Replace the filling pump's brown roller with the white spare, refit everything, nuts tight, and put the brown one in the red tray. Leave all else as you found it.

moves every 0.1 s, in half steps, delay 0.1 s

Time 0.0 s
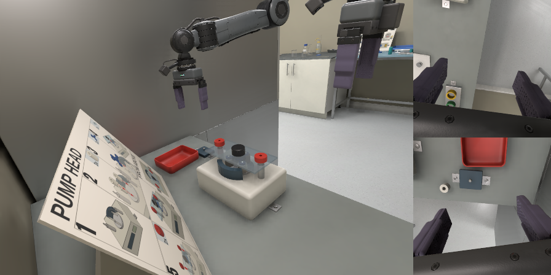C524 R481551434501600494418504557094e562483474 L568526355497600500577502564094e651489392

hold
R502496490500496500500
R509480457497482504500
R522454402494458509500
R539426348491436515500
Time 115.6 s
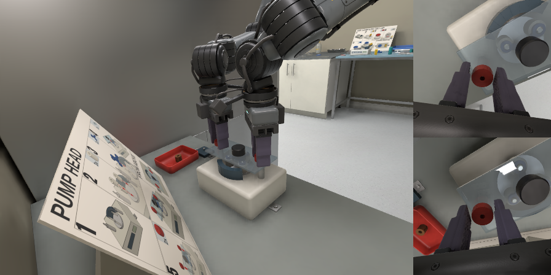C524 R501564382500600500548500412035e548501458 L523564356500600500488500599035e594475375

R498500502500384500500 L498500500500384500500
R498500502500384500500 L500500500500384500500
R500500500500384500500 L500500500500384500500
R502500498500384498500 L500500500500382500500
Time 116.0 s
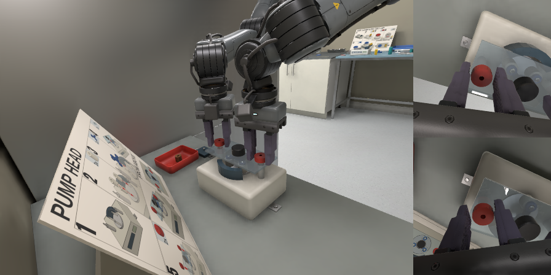C524 R501564382499600500598501483035e543498458 L523564356500600500416500554035e596478375

R500500500500384498500 L500500500500382500500
R498498500500384500500 L500500500500384500500
R500500500500386500500 L500500500500384500500e514534514
R500500500500386498500 L500502500500384500500
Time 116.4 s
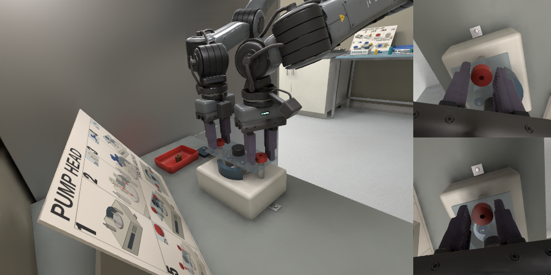C524 R501564381499600500576501566035e537491456 L523564356500600500405500468035e599484376

R500500500500384498500 L502502500500384500500
R500498500500384500500 L500500500500384500500
R502500500500384500500 L500500502500384500500
R500500500500384500500 L500502502500384500500
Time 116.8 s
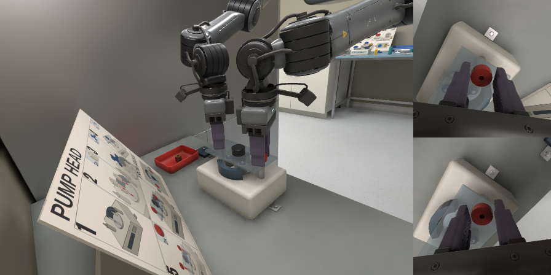C524 R501564382500600500497500600035e532482453 L523564355500600500465500406035e602492380

R500500500500384500500 L500502500500384500500
R500500498500384500500 L500500500500384500500
R500500498500384500500 L500500500500384500500
R500498500500384500484 L500500500500384500484
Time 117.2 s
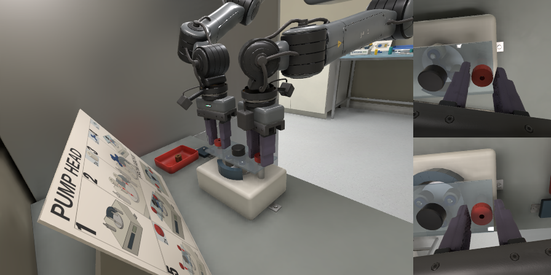C524 R501564382500600500428500569035e532476450 L523564356500600500541500409035e605499386

R500498500500384500500 L500500500500386500500
R500500500500392500500e500500500 L500500500498394500500
R500500500500432500500e497510508 L500500500498434500500
R500502502500484500500 L500500500500484500500
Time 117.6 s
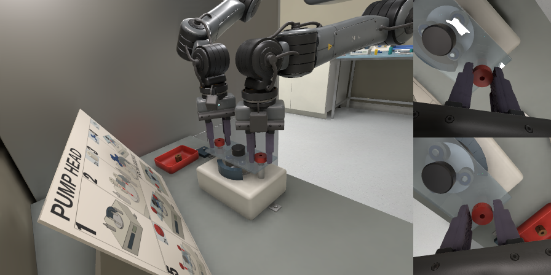C524 R501564382500600500401500485028e532474448 L523564356500600500597500478027e606502391

R500500500500540500500 L500500500500540500500
R500500500500582500500 L500500500500584500500
R500500500500600500492 L500500500500602500500
R500500500500604500500 L500500500500604500500
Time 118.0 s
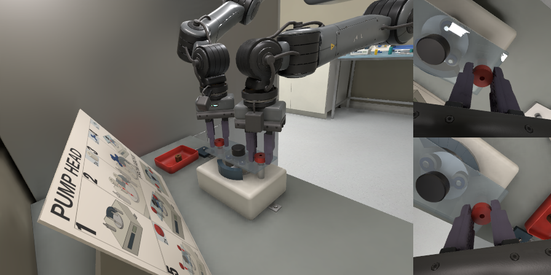C524 R501564382499600500402500521027e532476449 L523564356500600500582500443026e606502390

R500500500500604500500e502524514 L500500500500602500500
R500500500500604500500 L500500500500602500500
R500500500500604500500 L500500500500604500500
R500500500500602500500 L500500500500604500500
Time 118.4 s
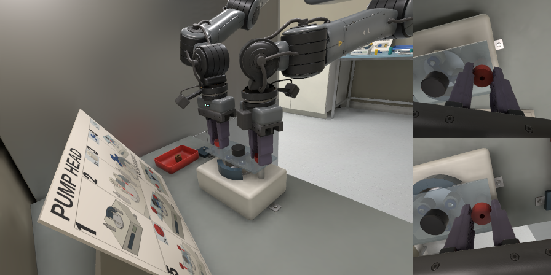C524 R501564382500600500439500579027e532480452 L523564356500600500528500404026e605498386

R500500500500602500500 L500500500500602500500
R500500500500604500500 L500500500500602500500
R500500500500604500500 L500500500500602500500
R500500502500596500500e520538513 L500500500500594500500
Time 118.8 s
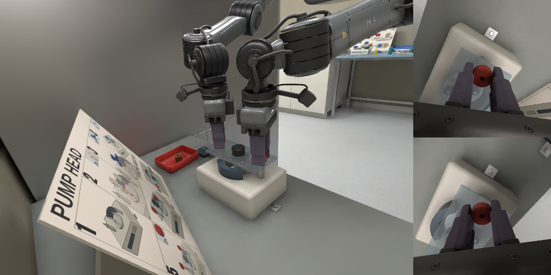C524 R501564381500600500522500598027e534486454 L523564356500600500443500418026e602492380

R500500502500560500500 L500500500500558500500
L500500500500520500500
hold
hold
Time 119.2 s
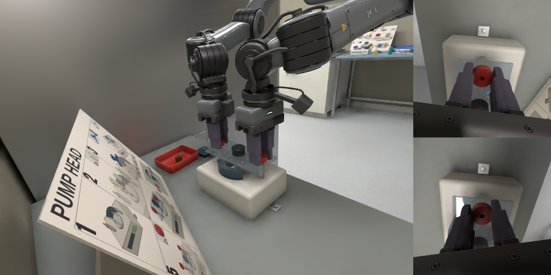C524 R501564381500600500556500583027e537491456 L523564356500600500417500444026e601488377

L500500500500530500500
L500500500500562500500
L500500500500572500500
L500500500498574500500
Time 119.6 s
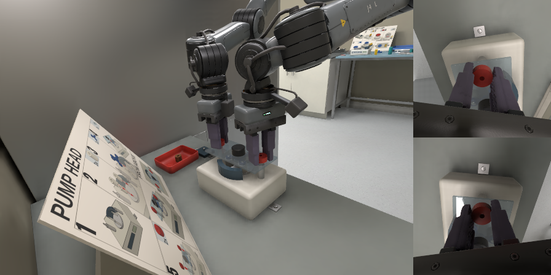C524 R501564381500600500556500583027e537491456 L523564356500600500407500464026e599486376

L500500500498574500500
L500500500500570500500
L500500500500554500500
R500500500500500500500 L500500500500488500500
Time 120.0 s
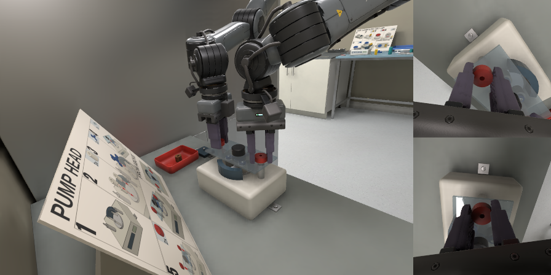C524 R501564381500600500556500583027e537491456 L523564356500600500402500522026e597481375

hold
hold
hold
hold
R500500502500530500500
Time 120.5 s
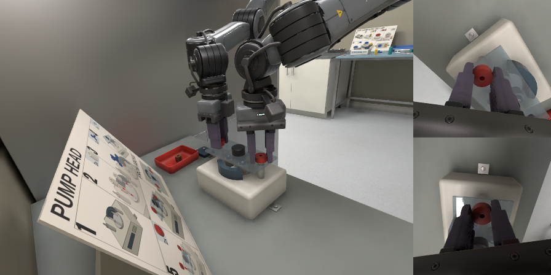C524 R501564381500600500556500583027e537490456 L523564356500600500401500513026e597481375

R500500500500562500500
R500500500500574500500
R500500500500574500500
R500500500500574500500
